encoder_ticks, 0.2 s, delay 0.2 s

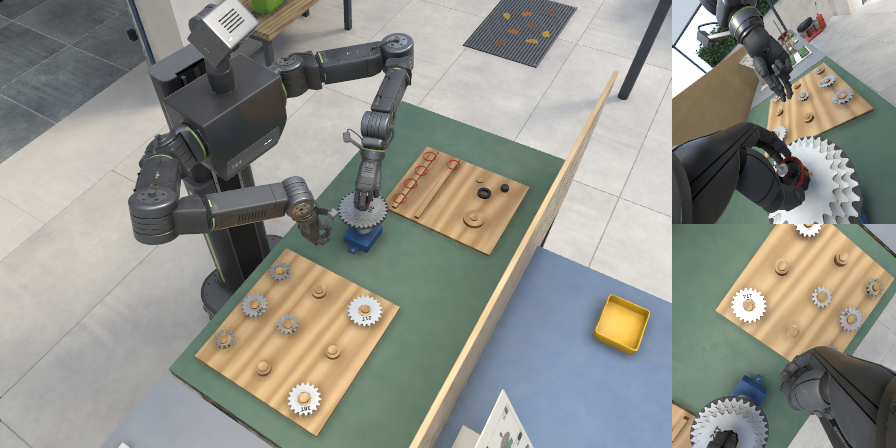R joints 118 39 -114 112 -63 61 -28, 454 -42 197, -2 82 -57, 1 -57 -82, 1, tips 18 56 92, 17 69 106, 3 70 106, -8 27 57, -17 28 51. L joints 98 57 -97 124 90 -49 8, 438 96 166, 0 -4 -100, -48 88 -3, 37, tips 13 -14 104, 20 -63 105, 5 -64 105, -8 -34 51, -18 -33 46. Torso joints 716. Base. Camera 1067 -626 1259, -45 44 -78, 74 67 -4
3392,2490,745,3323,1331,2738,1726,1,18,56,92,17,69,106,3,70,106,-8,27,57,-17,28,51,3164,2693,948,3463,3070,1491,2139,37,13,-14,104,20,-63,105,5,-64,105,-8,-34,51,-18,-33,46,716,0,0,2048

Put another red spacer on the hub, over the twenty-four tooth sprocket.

3391,2490,745,3323,1331,2737,1725,0,18,56,92,18,69,105,3,70,106,-8,27,57,-16,28,52,3163,2691,922,3463,3052,1514,2142,22,13,-20,104,20,-62,105,5,-61,104,-9,-34,52,-18,-33,47,717,0,0,2048
